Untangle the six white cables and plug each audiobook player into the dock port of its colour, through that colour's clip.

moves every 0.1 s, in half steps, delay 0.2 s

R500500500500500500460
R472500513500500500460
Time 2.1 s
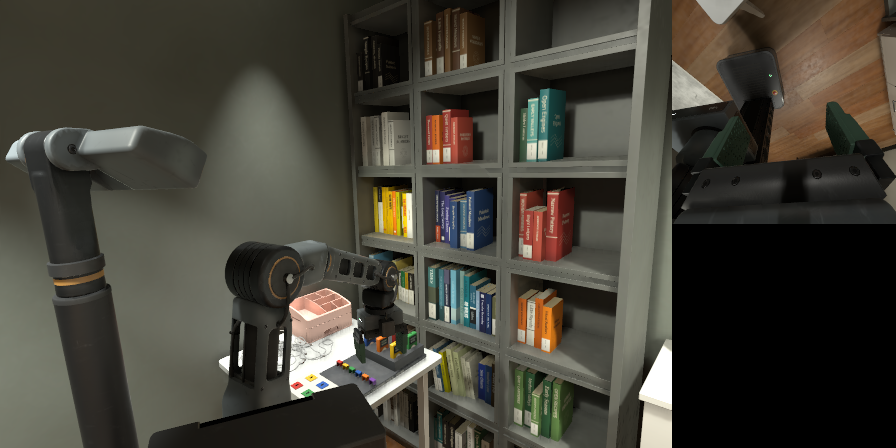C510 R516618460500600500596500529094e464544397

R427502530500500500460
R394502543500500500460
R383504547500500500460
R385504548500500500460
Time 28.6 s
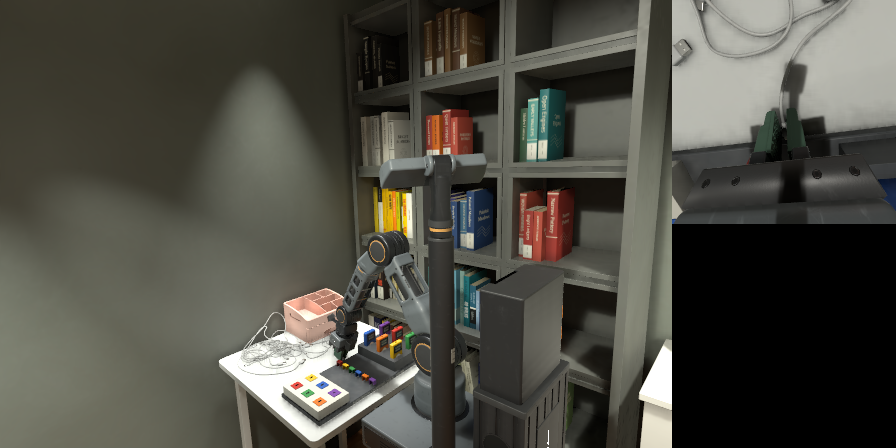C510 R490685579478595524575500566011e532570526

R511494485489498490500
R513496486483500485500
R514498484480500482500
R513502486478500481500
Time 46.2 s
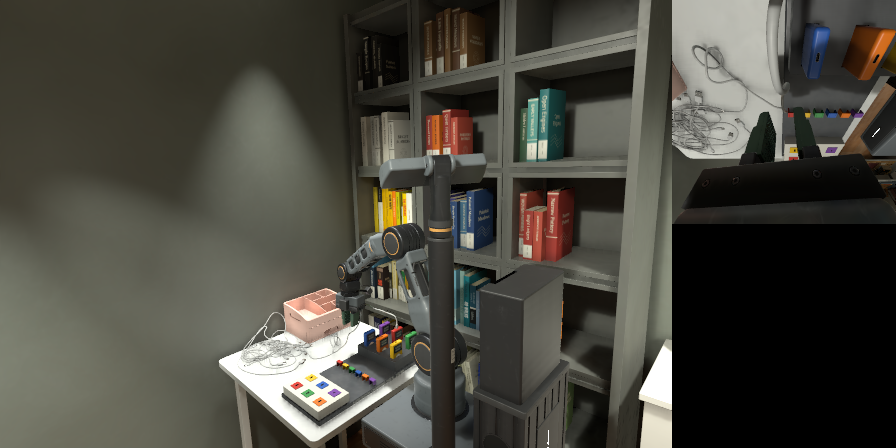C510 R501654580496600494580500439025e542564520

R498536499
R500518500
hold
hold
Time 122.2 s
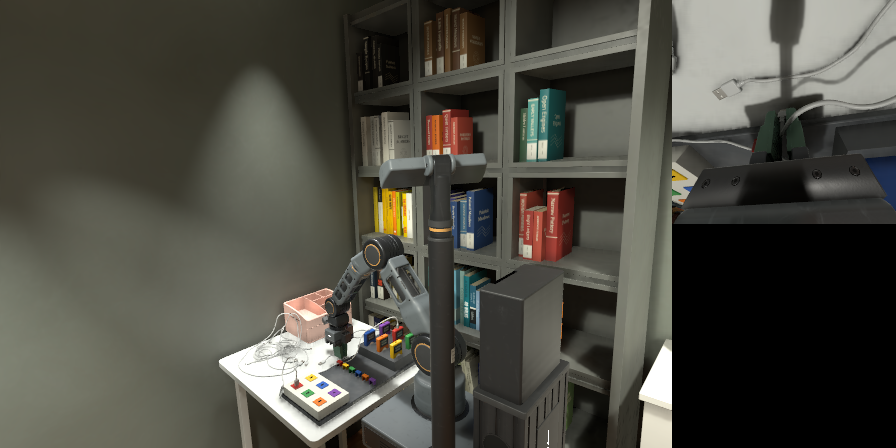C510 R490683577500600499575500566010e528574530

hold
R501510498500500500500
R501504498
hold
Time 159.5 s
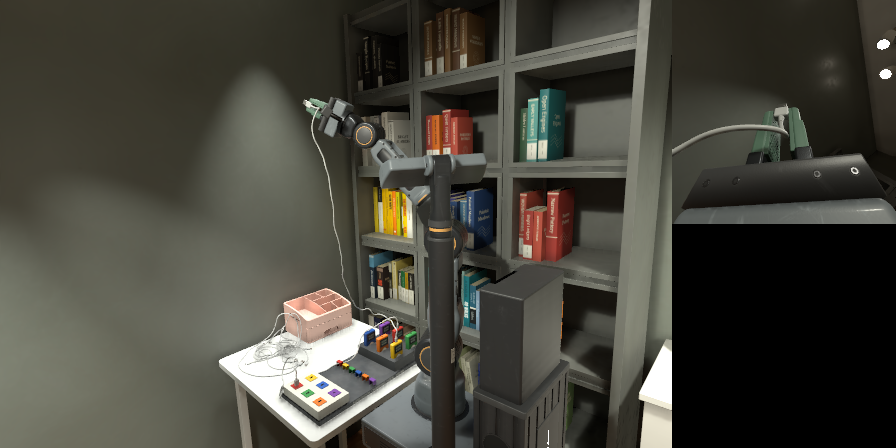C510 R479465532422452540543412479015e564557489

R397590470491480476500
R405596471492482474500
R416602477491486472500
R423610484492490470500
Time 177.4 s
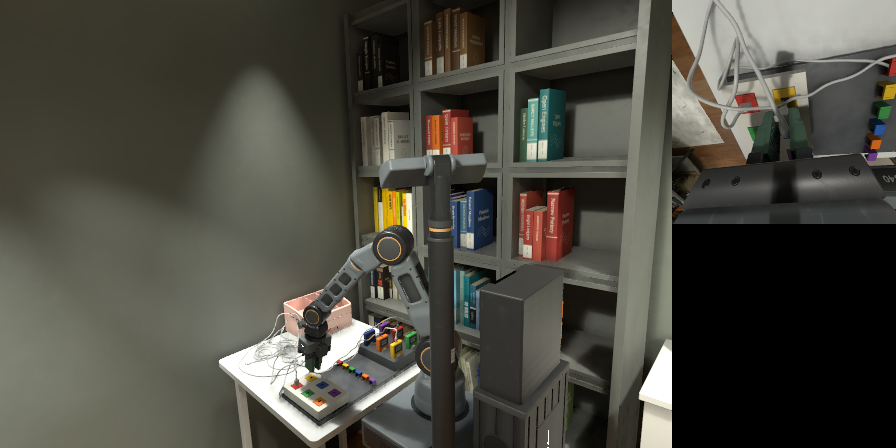C510 R467668534484598505576509565015e533562504

R499514502496500505500
R500508500
hold
hold
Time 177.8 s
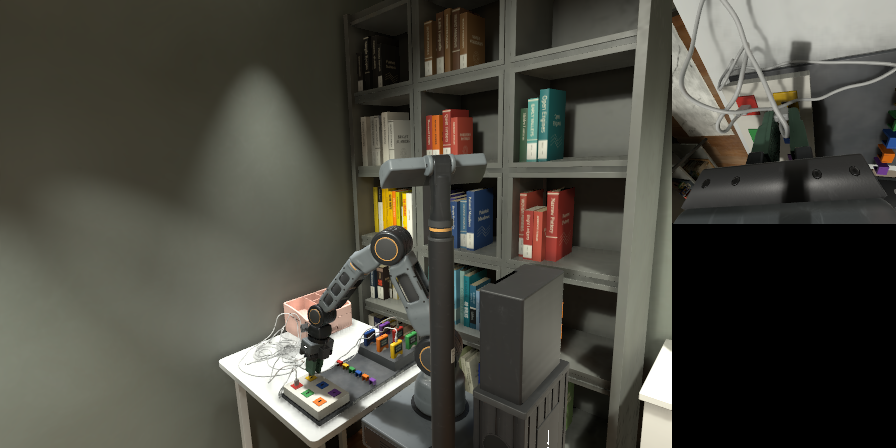C510 R467671534478598498574518564015e532563506

hold
R500508500
R500512500
R500510500
hold
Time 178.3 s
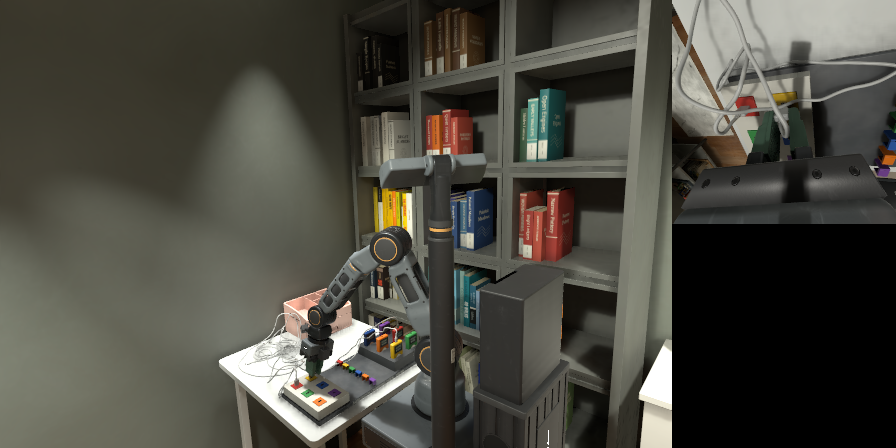C510 R467672534478598498574518564015e531563506

hold
R503502499
R503504497
R504504495
R505502494
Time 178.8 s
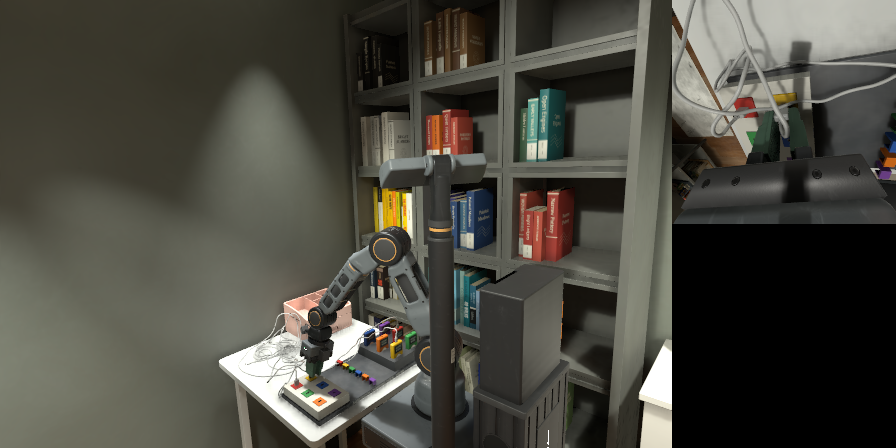C510 R467673534478597498574518565015e531563507

hold
hold
hold
R505502498
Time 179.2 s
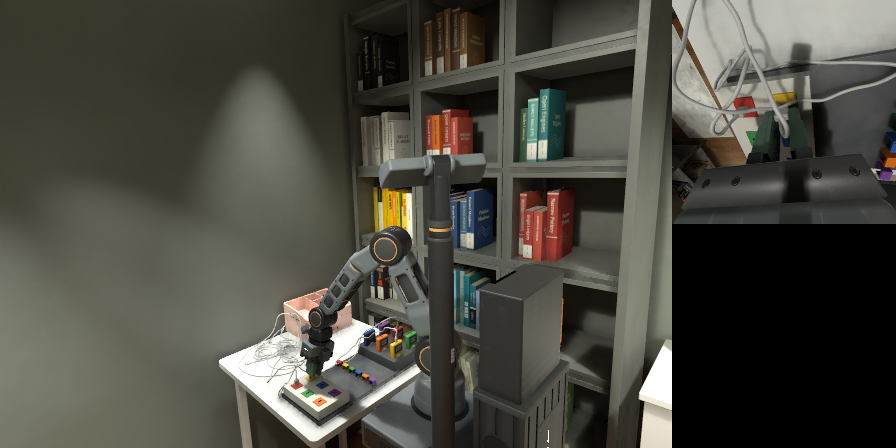C510 R467673534477597499574518564015e531563506

R504502502
R503502503
R503502503499500497500
R501504503506500492500
R497504501512500484500
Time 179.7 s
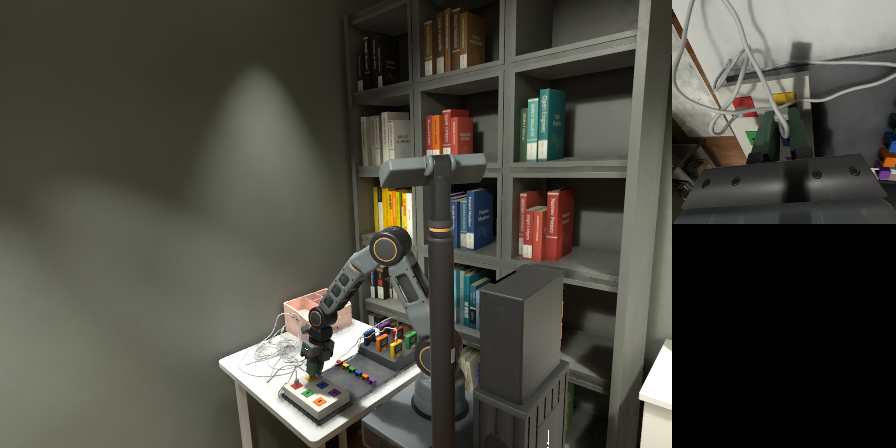C510 R468673534478597498574518565015e531563507

R496504498516500481500
R496500498515500483500
R498500499510500489500
hold
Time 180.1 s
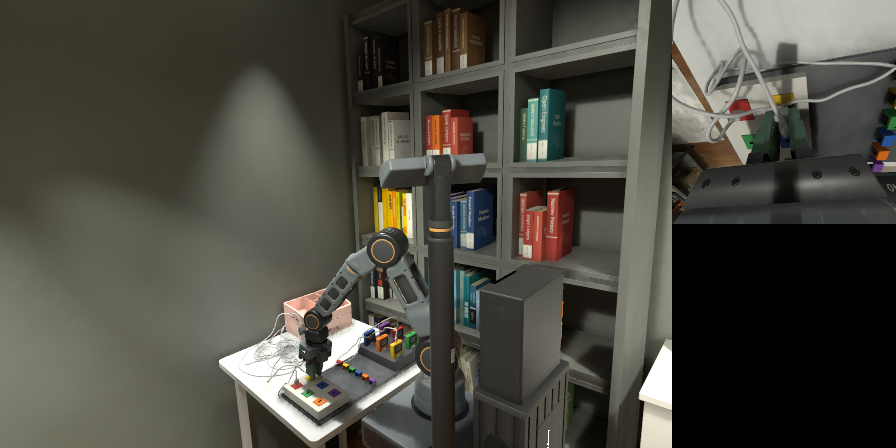C510 R468673534487599505575507565015e529564506

hold
R500504500
R500508500
R500510500
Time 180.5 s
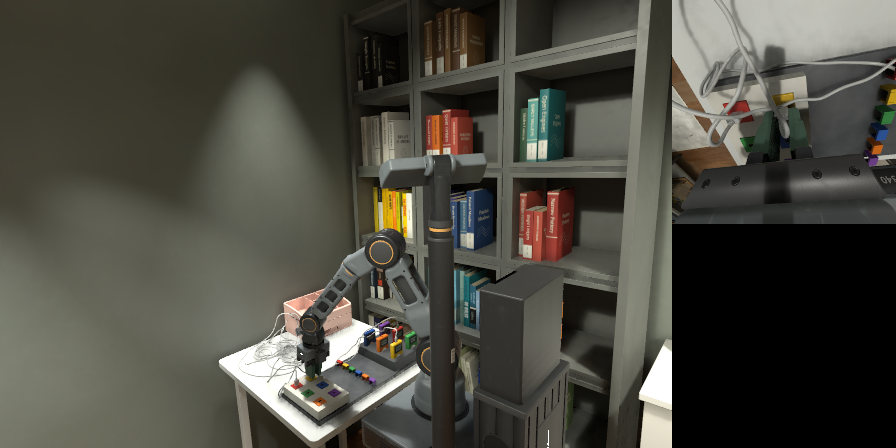C510 R467673534492599509576500566015e527564505

R500510500
R499512502
R499514502500500500500
R498516499
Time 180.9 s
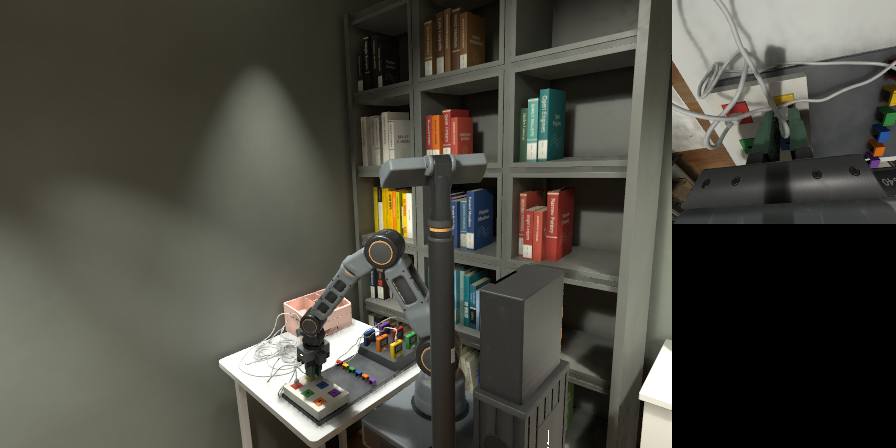C510 R467674534491599509576500565015e527565505

R498518499
hold
hold
hold
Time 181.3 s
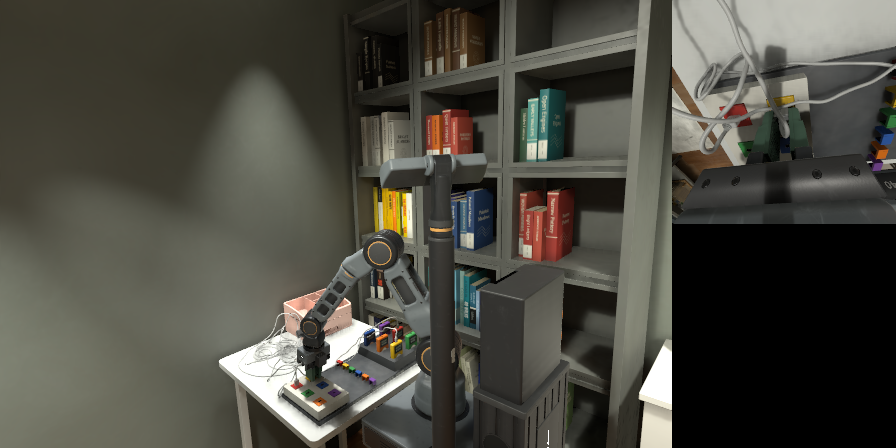C510 R467676534491599510576500565015e526565506

R499508502
R500504500
R500498500
R498494499
hold
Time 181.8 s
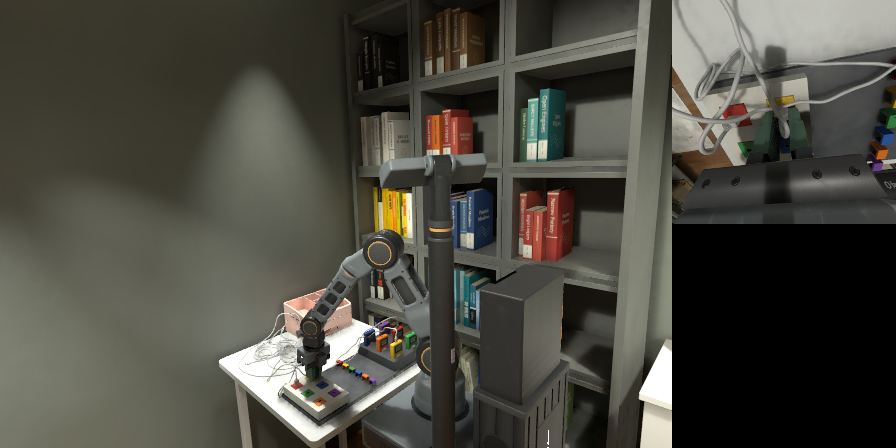C510 R467676534491599510576500565015e526565506

hold
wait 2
R498496499499500502515
hold
hold
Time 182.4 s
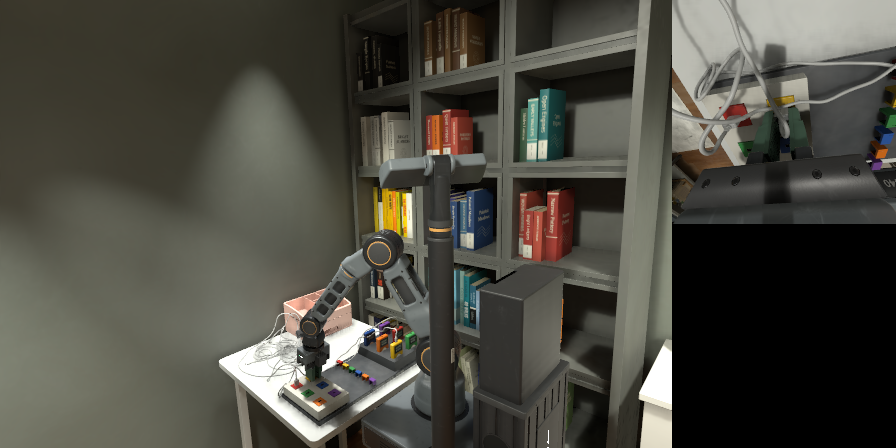C510 R467676534492599509576500565015e526565506

hold
R500500500
hold
hold
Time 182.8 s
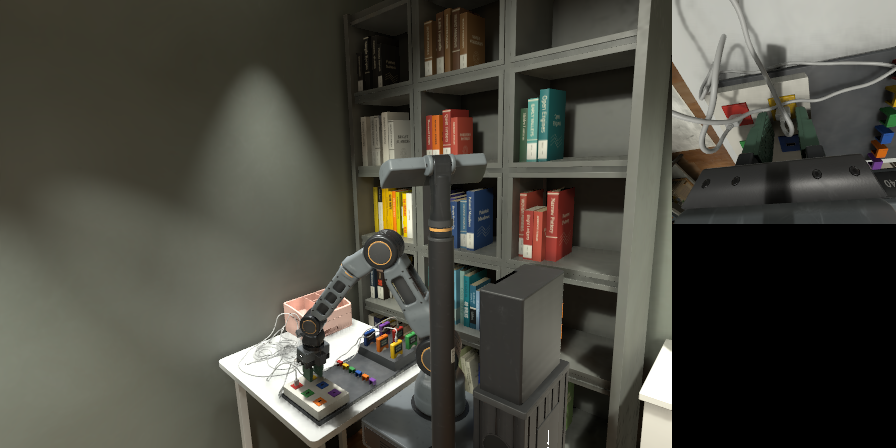C510 R467675534491599509576501565030e526565506

hold
R502464501499500497500
R502428501495500496500
R503408499494500495500
R504412500494498495500
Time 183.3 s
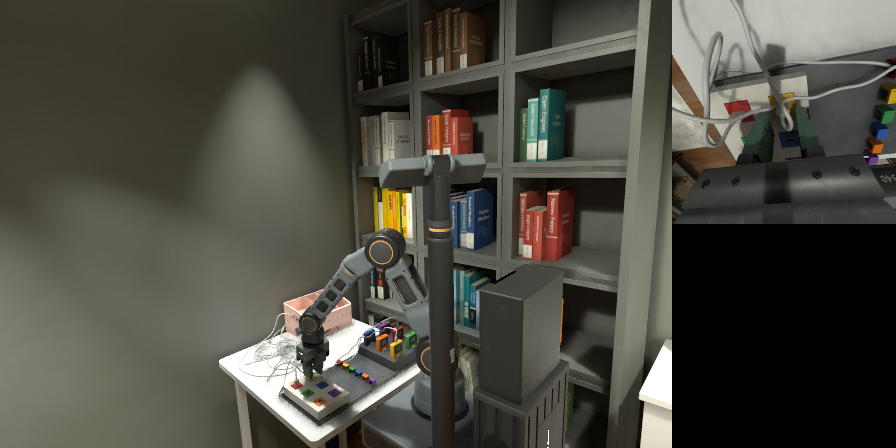C510 R467670534492599508576500565030e527564505

R509414504494500493500
R515414507494500493500
R518416508494500495500
R519422507494500495500
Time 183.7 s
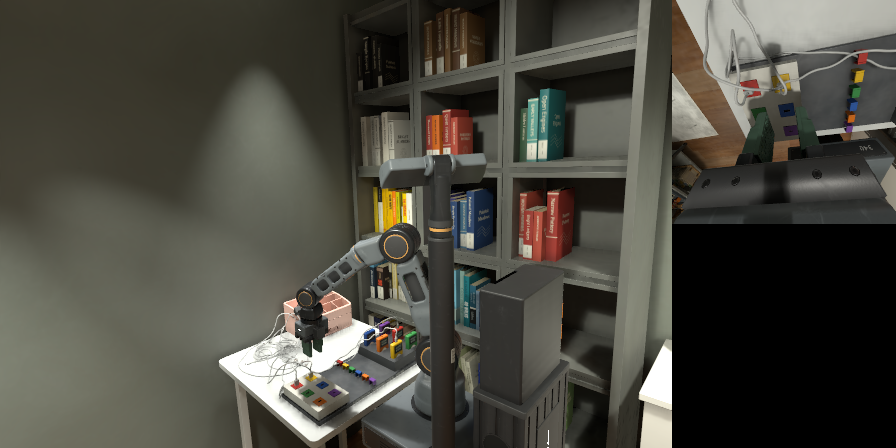C510 R469650534497600503576500565030e539560501

R515442505495500496500
R507466503497500497500
R503486503
hold
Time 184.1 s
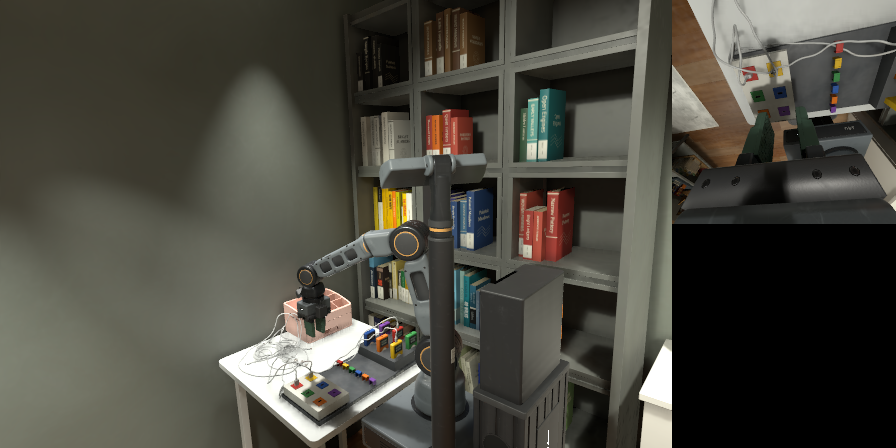C510 R472638535499600500575500566030e543558499

hold
hold
R528510535498524499485
R557518568494552499500
R569520585492578498500
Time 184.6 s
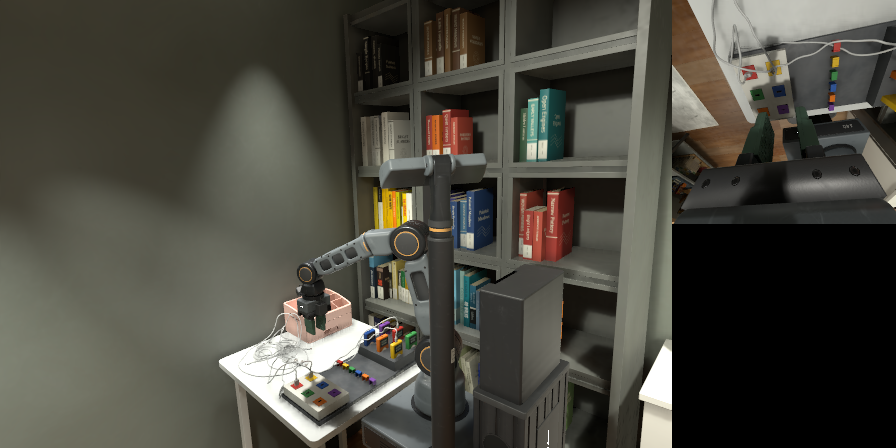C510 R472636536500600500575500566030e544558499

R564518580492590498500
R563520578491598496500
R565522579490600498500
R556534570491600500500
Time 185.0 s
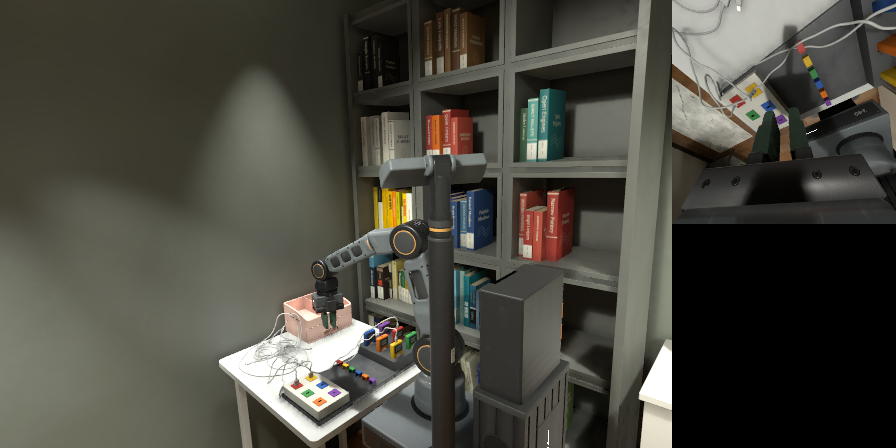C510 R484640551499600495597502522015e545558503

R546552559492600503500
R531574543494600504500
R521590532494596504500
R514586522496570505500
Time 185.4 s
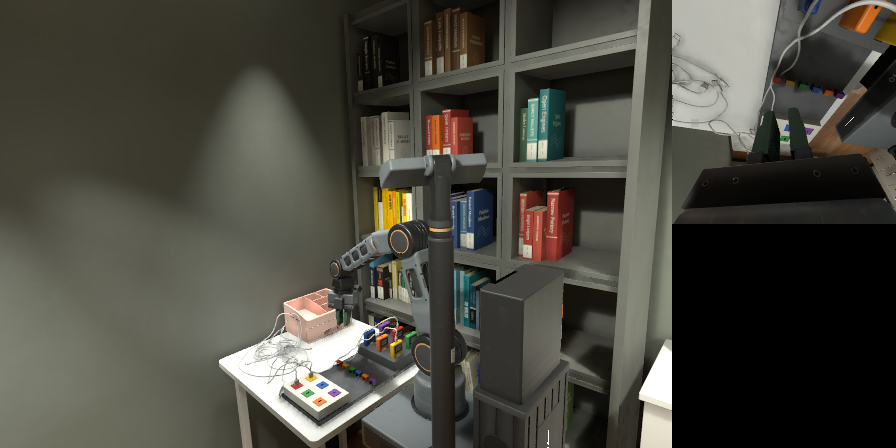C510 R497649567492599489583501444015e544561512

R513574519498542504500
R508542510500518500500
R503518503
R500502500
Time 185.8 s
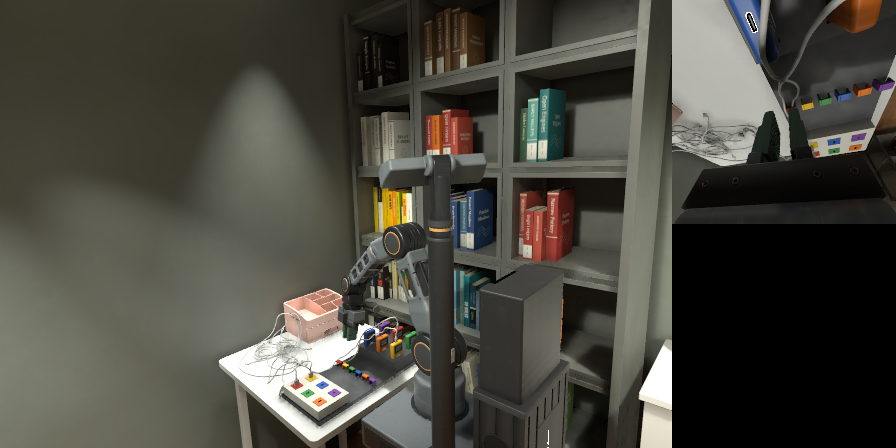C510 R499665571486599491552500415015e542563519

hold
hold
R500528500
R499552502
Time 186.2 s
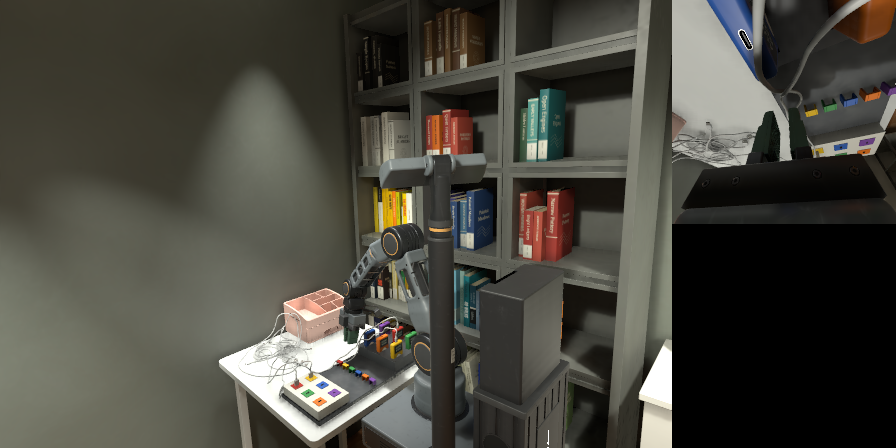C510 R500667572486599492550500414015e541564520

R499554502
R500538500
R501520498
hold
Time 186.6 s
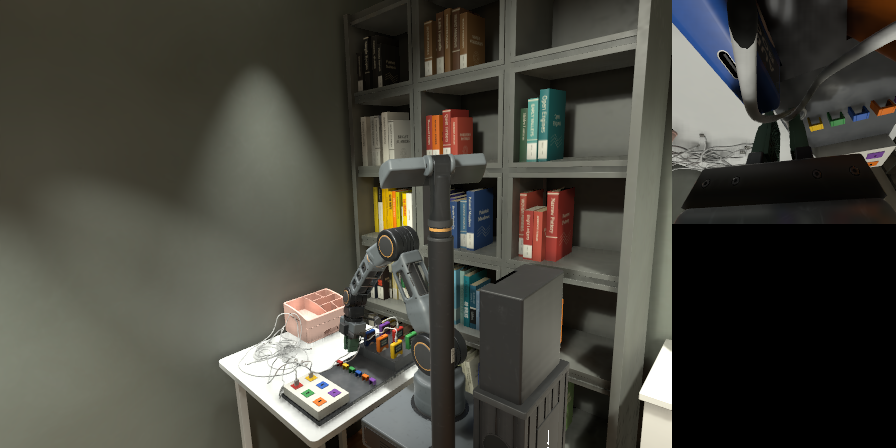C510 R500676572486599491550500414015e539566524

hold
R500498500500500500495
hold
R500500500500500500495
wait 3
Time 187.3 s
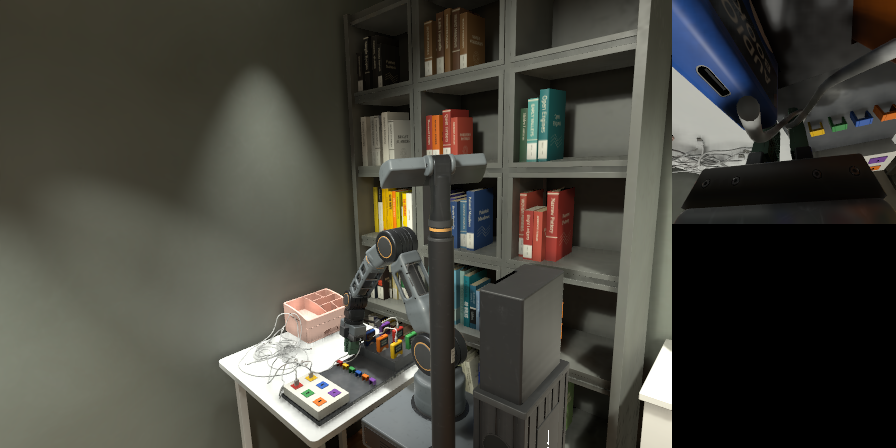C510 R500677572486599491550500414015e538567526

R500500500500500500496
hold
hold
R500500500500500500497
R500500500500500500497
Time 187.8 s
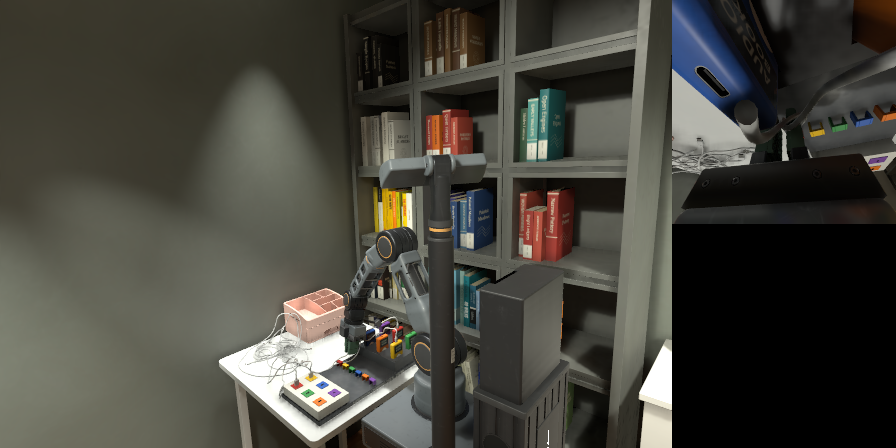C510 R500677572486599491550500414009e538567526

hold
hold
hold
R494468499501496498504
R488440497503492497500
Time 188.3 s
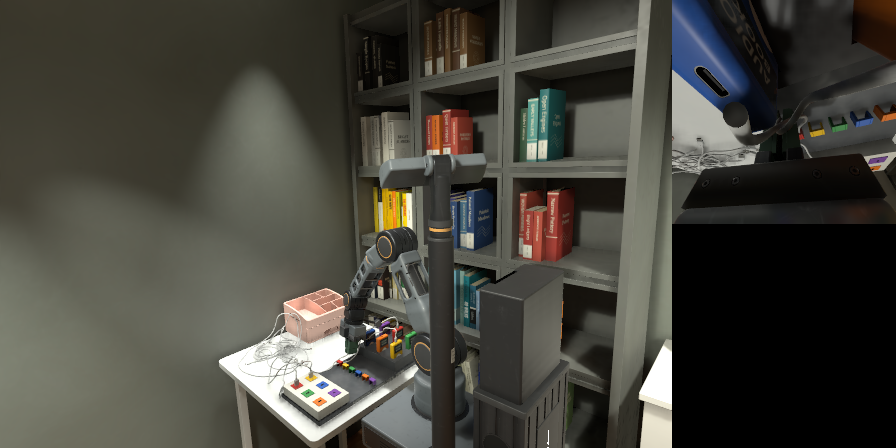C510 R500677572486599491550500414003e538567526

R489438482508484493500
R494460464509476486500
R499480445509472485500
R504494434511470485500
